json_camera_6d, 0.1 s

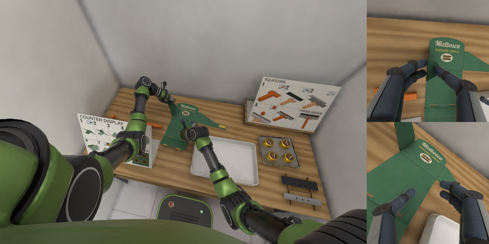R 35 31 959, 8 -27 96, 86 -47 -20, 48, tips 0 -33 146, 12 32 147, -12 32 147. L -98 -140 992, 22 19 96, 95 20 -26, 13, tips 0 20 144, 12 -10 146, -12 -10 146. Base. Head 12 58. Camera 922, 0 -53 -85
{"right": {"position": [0.035, 0.031, 0.959], "rotation": [-0.504, -0.842, -0.194, 0.860, -0.468, -0.204], "gripper": 0.048, "thumb": [0.000, -0.033, 0.146], "index": [0.012, 0.032, 0.147], "middle": [-0.012, 0.032, 0.147]}, "left": {"position": [-0.098, -0.140, 0.992], "rotation": [0.240, -0.961, 0.134, 0.945, 0.200, -0.258], "gripper": 0.013, "thumb": [0.000, 0.020, 0.144], "index": [0.012, -0.010, 0.146], "middle": [-0.012, -0.010, 0.146]}, "base": [0.000, 0.000, 0.000], "head": [0.207, 1.011]}

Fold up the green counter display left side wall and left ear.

{"right": {"position": [0.021, 0.050, 0.930], "rotation": [-0.616, -0.763, -0.195, 0.787, -0.589, -0.185], "gripper": 0.043, "thumb": [0.000, -0.031, 0.146], "index": [0.012, 0.030, 0.147], "middle": [-0.012, 0.031, 0.147]}, "left": {"position": [-0.096, -0.144, 0.988], "rotation": [0.274, -0.953, 0.133, 0.935, 0.231, -0.269], "gripper": 0.036, "thumb": [0.000, 0.028, 0.145], "index": [0.012, -0.022, 0.146], "middle": [-0.012, -0.019, 0.147]}, "base": [0.000, 0.000, 0.000], "head": [0.207, 1.011]}
